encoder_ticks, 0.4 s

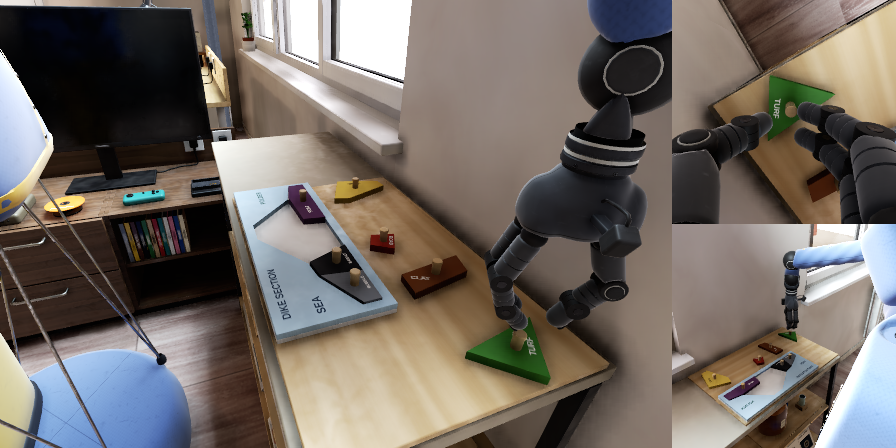R joints 120 62 -133 92 -73 13 -26, 735 -613 88, -1 0 -100, -80 60 1, 24, tips 0 -24 177, 15 23 178, -15 23 178. Torso joints 577. Camera 379 -801 388, 38 78 -50, 90 -43 1
3408,2753,536,3097,1212,2193,1753,24,0,-24,177,15,23,178,-15,23,178,577

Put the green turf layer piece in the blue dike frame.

3402,2756,536,3104,1219,2182,1759,25,0,-24,177,15,23,178,-15,23,178,577
